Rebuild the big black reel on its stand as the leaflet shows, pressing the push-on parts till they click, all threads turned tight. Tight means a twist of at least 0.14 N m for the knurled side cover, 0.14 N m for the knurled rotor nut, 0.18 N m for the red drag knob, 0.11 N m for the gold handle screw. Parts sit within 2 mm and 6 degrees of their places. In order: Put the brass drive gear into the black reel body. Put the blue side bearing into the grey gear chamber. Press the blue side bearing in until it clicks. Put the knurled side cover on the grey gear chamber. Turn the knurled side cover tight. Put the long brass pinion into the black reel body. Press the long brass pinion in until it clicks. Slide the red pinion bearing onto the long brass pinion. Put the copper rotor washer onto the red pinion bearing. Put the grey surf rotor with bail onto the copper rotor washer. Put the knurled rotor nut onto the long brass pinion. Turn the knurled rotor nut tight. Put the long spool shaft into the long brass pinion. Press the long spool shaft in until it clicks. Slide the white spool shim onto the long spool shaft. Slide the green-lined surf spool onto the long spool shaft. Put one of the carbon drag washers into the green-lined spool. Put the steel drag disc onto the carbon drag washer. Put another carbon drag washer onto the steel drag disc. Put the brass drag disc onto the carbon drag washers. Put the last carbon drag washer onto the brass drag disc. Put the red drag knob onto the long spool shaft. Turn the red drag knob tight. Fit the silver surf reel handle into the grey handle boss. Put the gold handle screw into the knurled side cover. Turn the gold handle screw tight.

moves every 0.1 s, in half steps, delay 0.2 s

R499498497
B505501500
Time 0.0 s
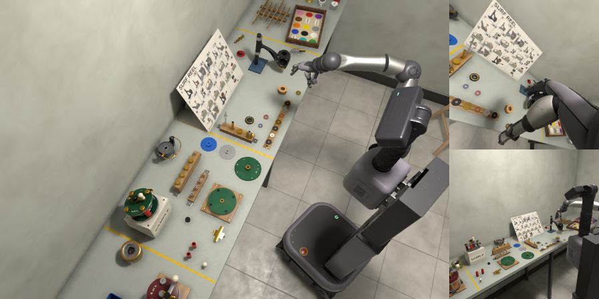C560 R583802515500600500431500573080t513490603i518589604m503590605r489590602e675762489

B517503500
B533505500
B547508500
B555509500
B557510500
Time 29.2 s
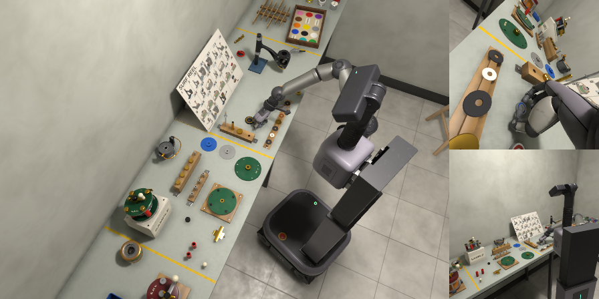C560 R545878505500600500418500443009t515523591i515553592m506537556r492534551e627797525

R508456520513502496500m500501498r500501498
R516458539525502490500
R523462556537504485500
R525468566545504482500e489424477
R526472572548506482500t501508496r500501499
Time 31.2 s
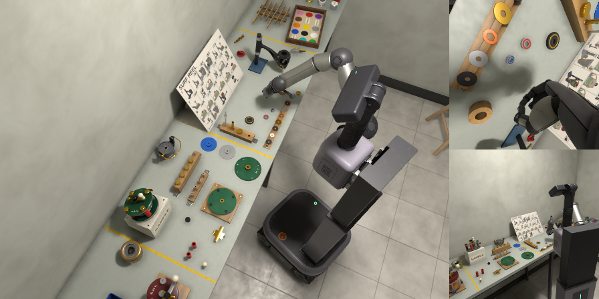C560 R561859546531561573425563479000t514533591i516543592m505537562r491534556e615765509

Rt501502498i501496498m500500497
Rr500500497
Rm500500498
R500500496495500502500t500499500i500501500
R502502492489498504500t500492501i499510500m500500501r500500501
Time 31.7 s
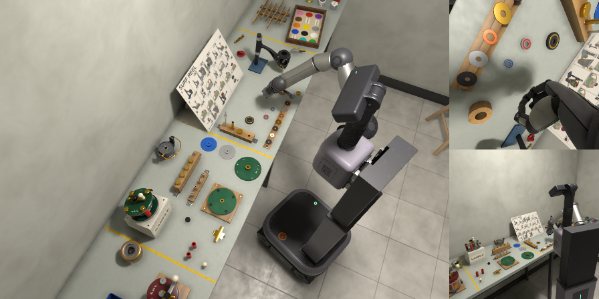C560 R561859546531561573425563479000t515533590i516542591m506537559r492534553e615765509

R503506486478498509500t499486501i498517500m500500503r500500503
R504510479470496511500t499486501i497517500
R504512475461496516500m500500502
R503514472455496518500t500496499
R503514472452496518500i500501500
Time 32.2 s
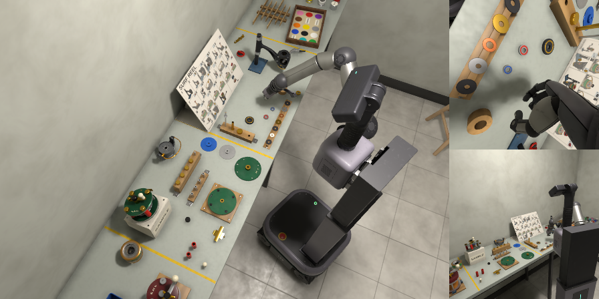C560 R561861544527571565423557471015t514520591i514559592m506537561r492534555e619766512

R503516472452496518500
R505516473452496518500
R505518473452496518500
R505518473452494518500
R505518473452494518500
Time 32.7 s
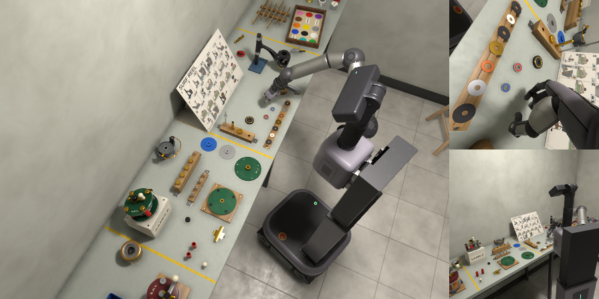C560 R561865538516591539418534454018t514518590i514561592m506537562r491534556e633777520

R505520473455496518500
R504520475456496516500
R502524479466496514500
R502526483475498510500
R501520489486500506500
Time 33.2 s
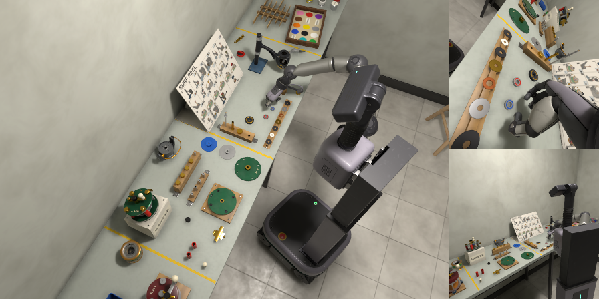C560 R562869532504600509418508444018t514518590i514561592m506537562r491534556e642791525

hold
hold
hold
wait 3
R498510499
R498520499
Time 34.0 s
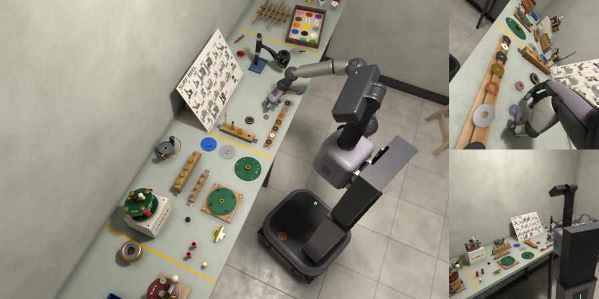C560 R562873530500600500418500443018t514518590i514561592m506537562r491534556e643797526

R499530497
R499530497
R499522497
hold
hold
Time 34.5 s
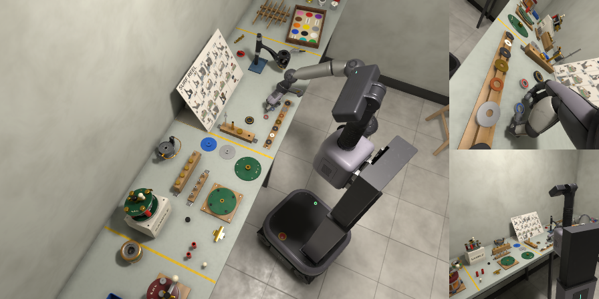C560 R562877530500600500418500443018t514518590i514561592m506537562r491534556e642799527

hold
Rt500504500i500496500
Ri501495500
Ri501495500
Rt501503500i501495500
Ri500495500
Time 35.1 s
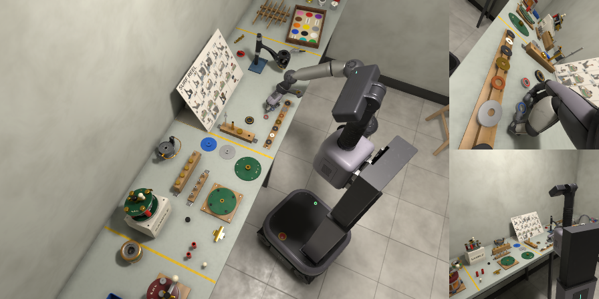C560 R562878530500600500418500443013t514521590i514557592m506537562r491534556e642799527

Rt500502500i500495500
Rt500502500i500495500
Rt500501499i501498498
Rt500505498i501495497m500500498r500500498
Rt501508497i502493496m500500497
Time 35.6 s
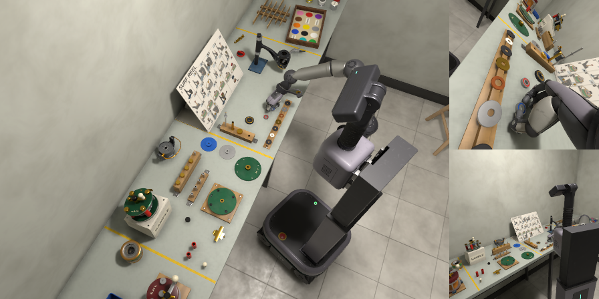C560 R562878530500600500418500443009t514522591i515552592m506537562r491534556e642799527

Rr500500497
Rt500508496i501491496m500500497
Rt501508496r500500498
Rm500500497r500500498
hold
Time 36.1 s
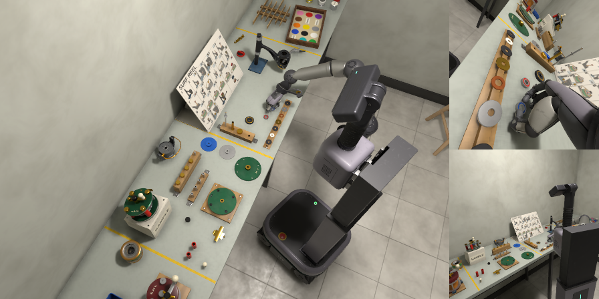C560 R562878530500600500418500443009t515523591i515553592m506537558r492534553e642799527

Rm500500497r500500498
hold
R501490498t500508497m500500498r500501498
R501474498
R502460505508500497500
R503456517520500492500t500508496m500501499r500501498
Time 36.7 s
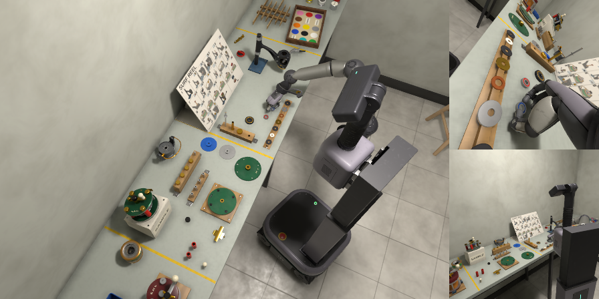C560 R562878530500600500418500443009t515523591i515553592m506537554r492534550e642799527

R505460530533502488500e497450492
R505466538541504485500e492444489
R507470544547504483500
R509472545548504482500
R509472545549504482500
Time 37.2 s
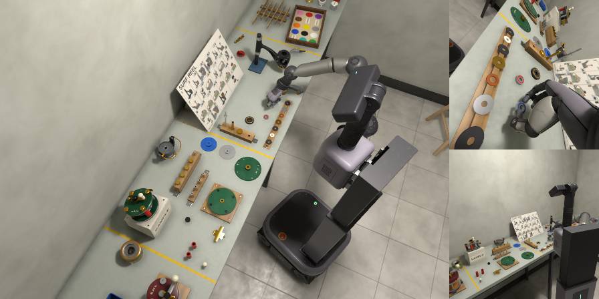C560 R563871535505599514417512445009t515523591i515553592m506538553r491536547e642792526

R509474545549504482500
R509474545549504482500
R509474545548504482500e452440471
R510474546548506482500e449444467
R510476546548506482500e444450465
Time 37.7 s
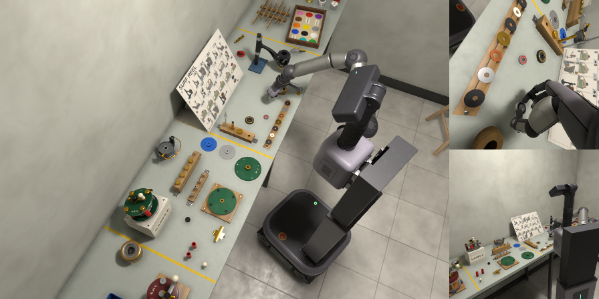C560 R565865545517588545419539456009t515523591i515553592m506538553r491536547e635778521

R510476546549504482500e440456463
R508476547549504482500
R508476547549504482500
R508478547548504482500
R508478547548504482500
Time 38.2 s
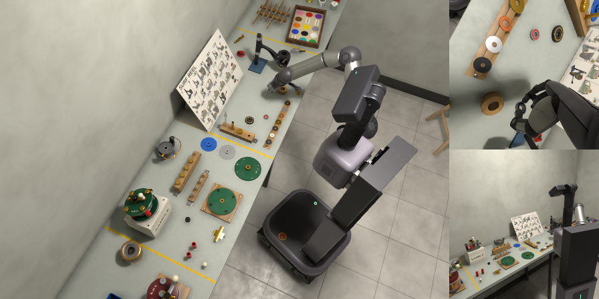C560 R567860556529565570424560475009t515523591i515553592m506538553r491536547e625768514

R510478547549504482500
R510478547549506482500e450508484
R510478547549506482500e452516489
R510478547548504482500
R511480548545504482500
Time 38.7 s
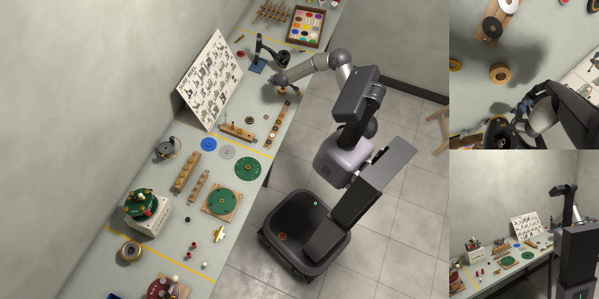C560 R570855566538535586432573500009t515523591i515553592m506538553r491536547e613766509

R510482546539502484500
R512488542528502489500
R510490530519502494500
R507494517
hold
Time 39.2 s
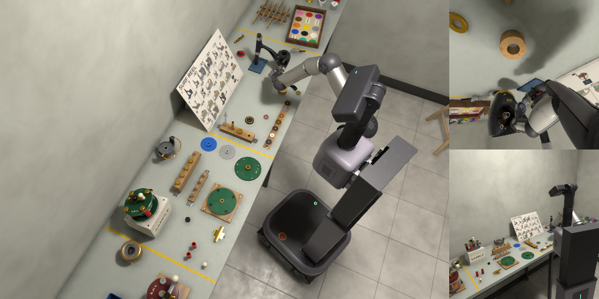C560 R572851576542504591441577524009t515523591i515553592m506538553r491536547e605771507

hold
hold
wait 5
R507498513
R512500524
R518500531
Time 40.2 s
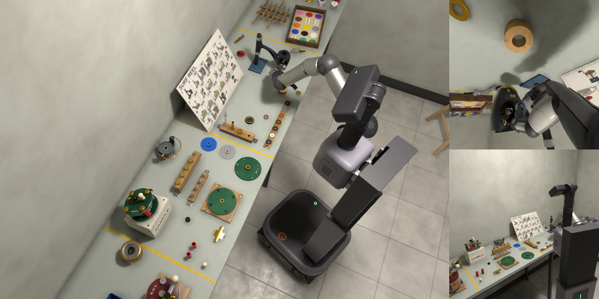C560 R573850579543500590442577528009t515523591i515553592m506538553r491536547e604772508

R516500531
R511498522
R508498515
R504496509
R504498504
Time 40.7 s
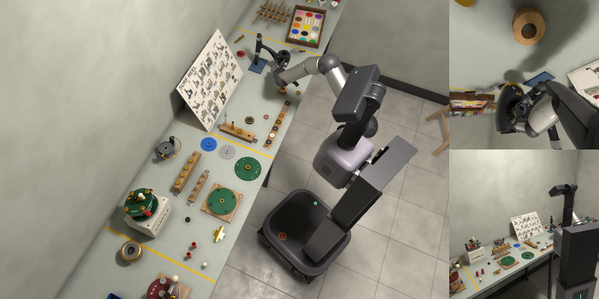C560 R575850584543500590442577528009t515523591i515553592m506538553r491536547e606773510

hold
R503498504
hold
hold
hold
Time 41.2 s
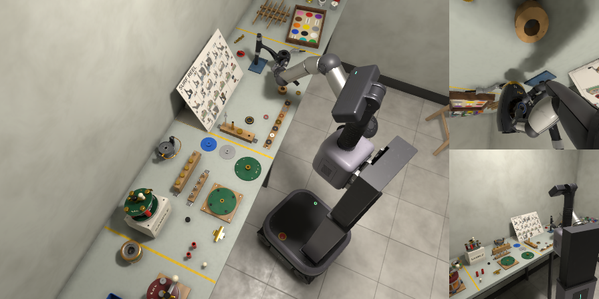C560 R576850585543500590442577528009t515523591i515553592m506538553r491536547e606774510

hold
hold
hold
R502498501
R504498506t499506497i501493497
Rt500502499i501497499
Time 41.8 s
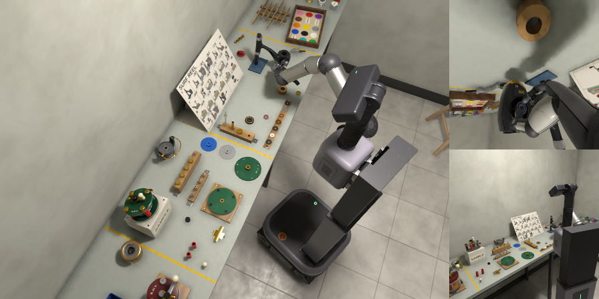C560 R576850586543500590442577528009t515523591i515553592m506538553r491536547e606774510

R503498504t500499500i500501500
Rt500497500i500502500
Rt500496501i499504500
Rt500498500
hold
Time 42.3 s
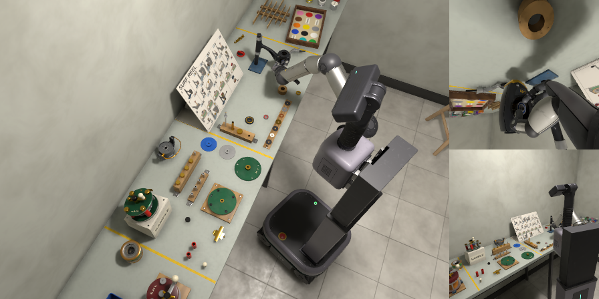C560 R577850587543500590442577528011t515522591i515554592m506538553r491536547e606774510

Rt500499500i500503500
R499498497i499504500
R494498486i499504501
R487498473
R481500461i499504501e493494492
R481498461i500501500m500499504r500499504
R488498471i500499499m500498506
Rt499500500m500499506r500499505
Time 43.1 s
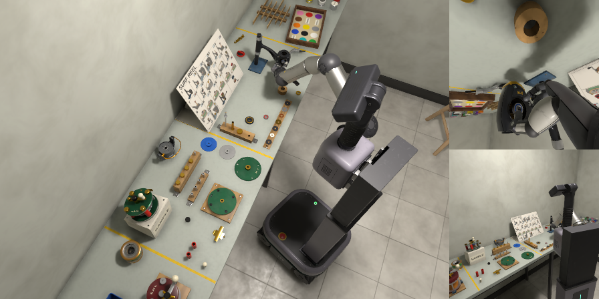C560 R575850584543500590442577528015t515520591i514559592m506538553r491536547e606773509

Rm500500505r500499505
Rm500500504
Rt500501500
Rr500500501
Rt500500501i500501502
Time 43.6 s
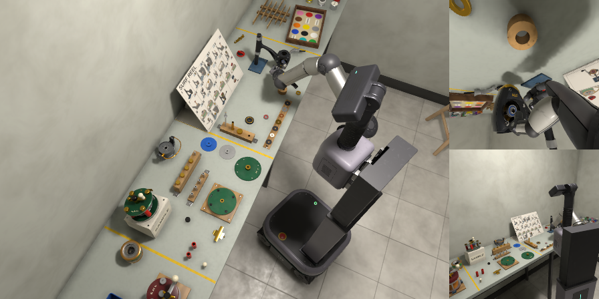C560 R574850581543500590442577528014t514520591i514558591m506536561r492534554e605773509

Rt501495507i500507509m499501510
Rt500484513i501519514m498512529
Rt501473511i504526510m499537540
Rt499475506i505520504m500549532
Rt498483500i505509500m501536515
Ri503505499m502524502
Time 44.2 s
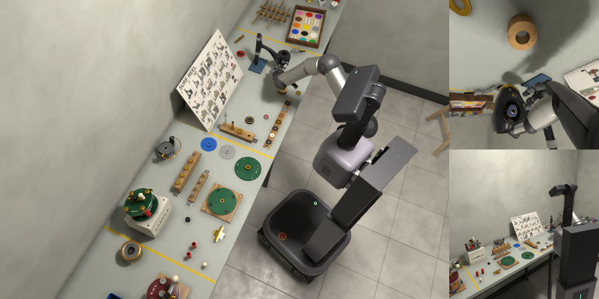C560 R574850581543500590442577528054t515501604i516581605m504556598r492534555e605773509

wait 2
Rm500502500
hold
Rt500513501i500490501m500492500
Rt500517502i500485501m500488500
Rt500516501i500486501m500488500
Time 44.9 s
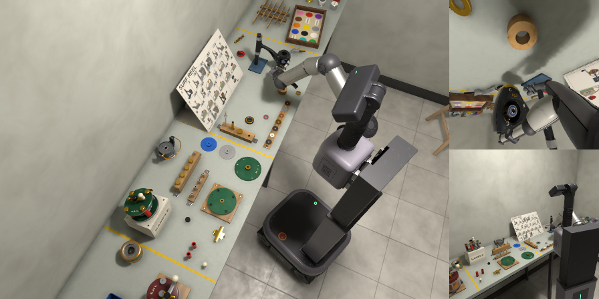C560 R574850581543500590442577528080t512490603i520589604m506589605r492534555e605773509

Rt500513500i500489500m500488500
Rt500505500i500490500m500488500
Rt500506500i500496500m500490500
Ri500496500m500495500
Rt500504500m500499500
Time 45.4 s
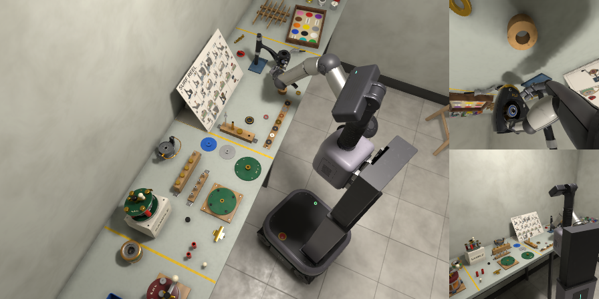C560 R574850581543500590442577528048t512510604i520570606m506572605r492534555e605773509

Rt501514498i500492499m500495499r500500499
Rt500503500i500498500m500497500r500500501
R501496498t500498500i500501500m500499500
R505494503r500500501
R506492505t500506500i500492500m500493500
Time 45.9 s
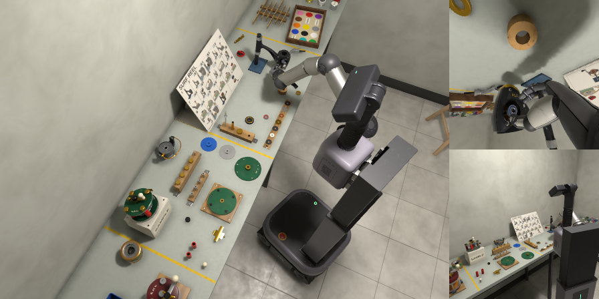C560 R574850581543500590442577528031t513520604i520562605m505564605r492534555e605773509

Rt500511500i500488500m500488500
Rt500512500i500487500m500488500
Rt500503499i500498499m500498499
Rt501513496i499493497m499494497r500500498
Rt500503500i500497500m500497500r500500499
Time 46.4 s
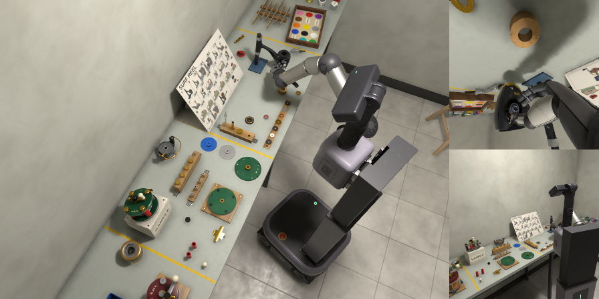C560 R574850582543500590442577528018t513524604i520554606m505555605r492534556e606772509

Rt501509498i499494499m500494499r500500499
Rt502516493i499490497m500491497r500500498
Rt500499500i501500500m500500501r500500501
Rt500506498i500497499m500497499r500500499
Rt499491504i500504502m500504502r500500502
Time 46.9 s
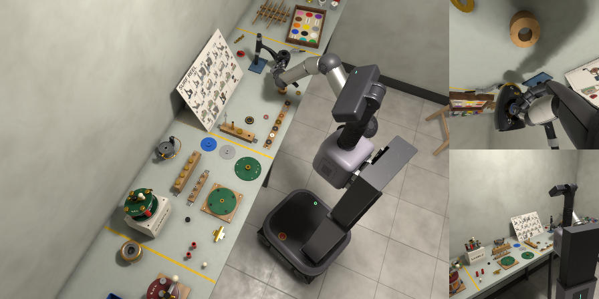C560 R574850582543500590442577528000t514536601i519547604m505548603r492534554e606772509

Rt499492503
Rm500504502
Rm500502501
Ri501501500
hold
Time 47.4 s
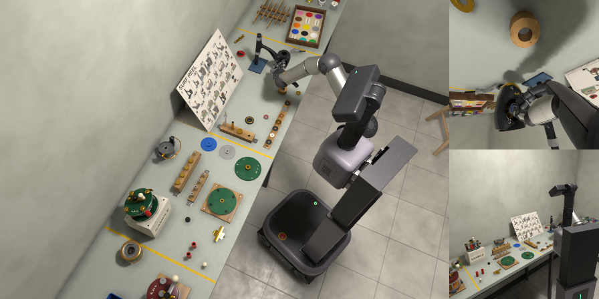C560 R574850582543500590442577528009t512528604i520550605m505550605r492534556e606772509

R500498500
R504498506
R508498515
R513498522
R515498528
R515496528
R518496531
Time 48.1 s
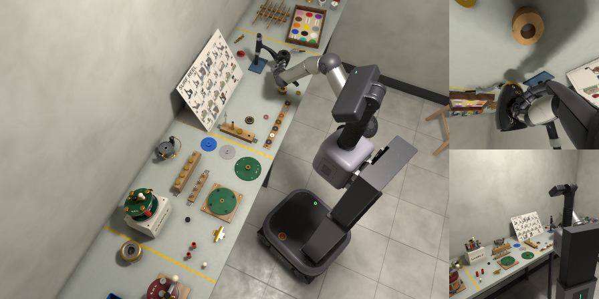C560 R575850584543500590442577527009t512528604i520550605m505549604r492534556e606773510

R518496531t500501500m500502502
Ri499500500m500504503
Rt501507498i499497499m500501501r500500499
Rr500500498
hold
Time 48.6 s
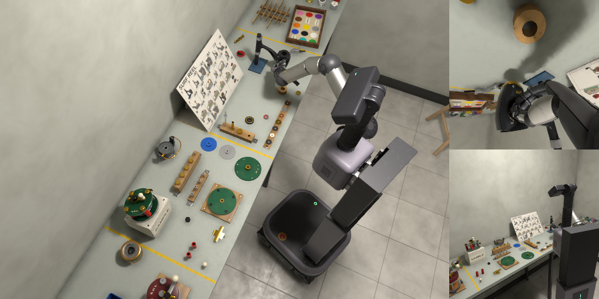C560 R575850584542500591442577527009t513528604i520550605m505548603r492534556e606774510

Rt501506498i499497499m500500501r500500498
R514496521t501507498i499496499r500500498
R508496506t501509498m500499501
R497498485499502502500t501506499i500498500m500501502
R481498454494502504500t500495501i500507501m500510503r500500501
R465502428485502508500t500481501i501519501m500520502r500500503e493480483
R452504413475502514500t500474501i500523500m500523501e503476486
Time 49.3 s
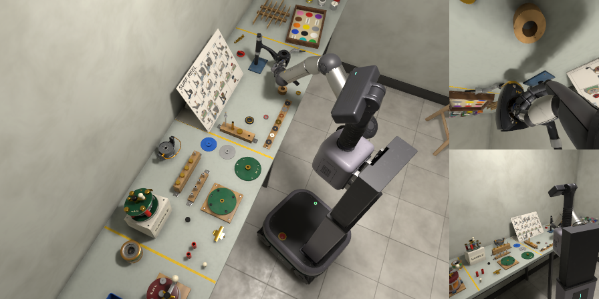C560 R575850584542500591442577527006t513531604i520550605m505549603r492534552e606773510

R449506416466502519500e514478494
R454510423460502522500r500500501
R456512428457502523500
R455512430457502523500
R455512430457502523500
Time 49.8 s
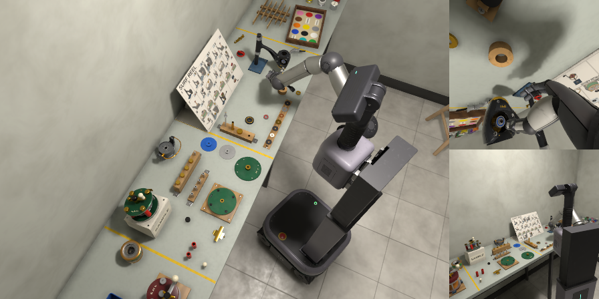C560 R567852570543520588435575515053t513507605i520572605m505573605r492534555e607769507

R455512430457502523500
R455512430457502523500e527508518
R455512430456502525500
R457512431456502525500
R456514433456502525500
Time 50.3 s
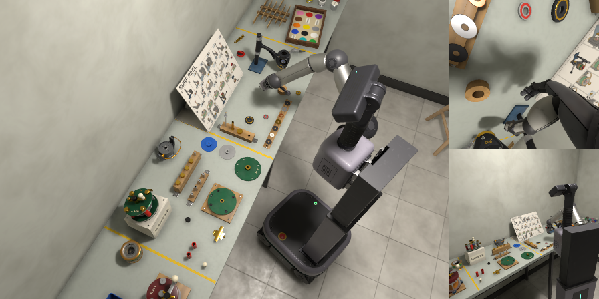C560 R558856555538551577424565494055t513505604i520573605m505573605r492534555e611767509

R456514433457502523500
R456514433457502523500
R457514431457502523500
R458514432457502523500
R457516434457502523500e518548531
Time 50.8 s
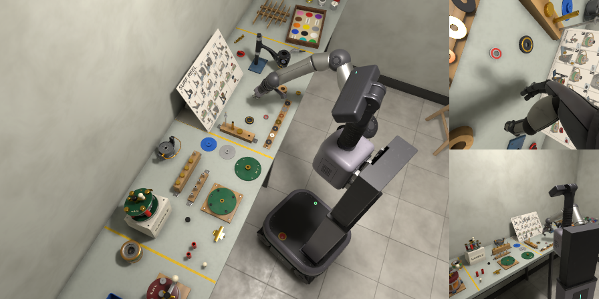C560 R549860541529577556415547478055t513505604i520573605m505573605r492534555e616771513

R457516434457502523500
R457516434456504525500
R457516434456502525500
R459518434457502523500
R460520437460502522500
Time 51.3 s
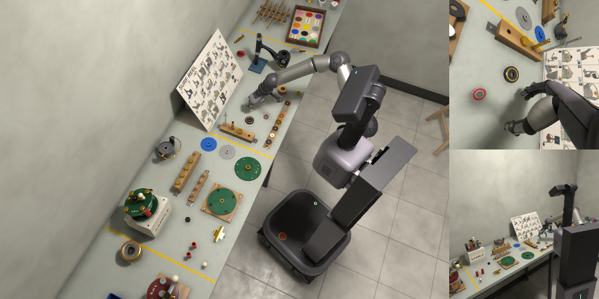C560 R540863527516594530408525469055t513505604i520573605m505573605r492534555e618780519

R465522446466502519500
R473524460475502514500
R486522475484502510500
R494514486
hold
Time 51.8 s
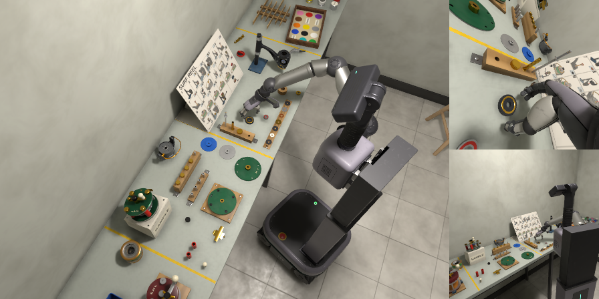C560 R532868514502600504406503466055t513505604i520573605m505573605r492534555e619791522

hold
R499500497
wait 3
R501510498
R501522498
R501532498
